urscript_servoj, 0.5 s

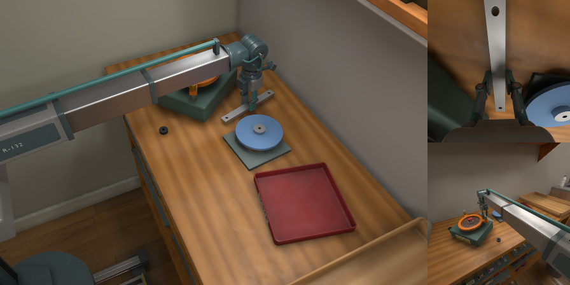R joints -3 91 219 219 0 -91 -10, 947 51 26, 0 0 -100, 23 -97 0, 26. Torso joints 614. Base. Camera 419 -774 916, 28 60 -75, 90 -44 -1
servoj([-0.0558, 1.5820, 0.219, 0.219, 0.0025, -1.5808, -0.1726])
rq_move(187)
set_torso([0.614])
set_base([0.000, 0.000, 0.0000])

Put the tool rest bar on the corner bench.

servoj([-0.0558, 1.5723, 0.219, 0.219, 0.0022, -1.5698, -0.1730])
rq_move(152)
set_base([0.000, 0.000, -0.0001])
